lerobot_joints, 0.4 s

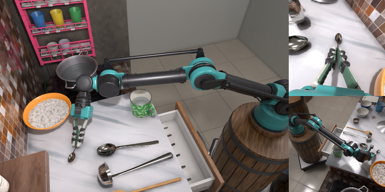R joints -28 69 96 48 80 99, 960 577 165, -20 72 -67, 97 26 0, 6. Camera 473 882 1000, 31 -60 -74, -89 -46 -1
{"j1.pos": -28.4, "j2.pos": 69.2, "j3.pos": 96.3, "j4.pos": 47.6, "j5.pos": 80.3, "j6.pos": 99.0, "grip.pos": 5}

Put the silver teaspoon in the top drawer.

{"j1.pos": -28.4, "j2.pos": 68.6, "j3.pos": 95.3, "j4.pos": 47.6, "j5.pos": 80.3, "j6.pos": 99.0, "grip.pos": 0}
